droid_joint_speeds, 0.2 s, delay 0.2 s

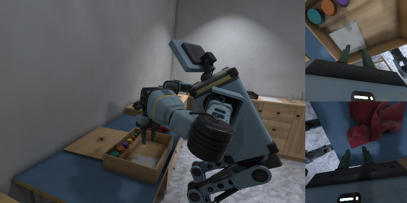R joints 124 17 -87 121 91 -93 14, 363 -16 79, 1 0 -100, 100 1 1, 36. L joints 135 89 -89 133 98 -98 6, 355 393 120, 0 0 -100, -62 -79 0, 36. Torso joints 298. Base. Camera 141 978 462, 32 -91 -25, -94 -34 5

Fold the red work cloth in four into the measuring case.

[0.00, 0.00, 0.00, 0.00, 0.00, 0.00, 0.00, 0.68, -0.03, -0.24, 0.07, 0.02, 0.06, 0.00, -0.47, 0.67, 0.000, 0.000, 0.000, 0.00]
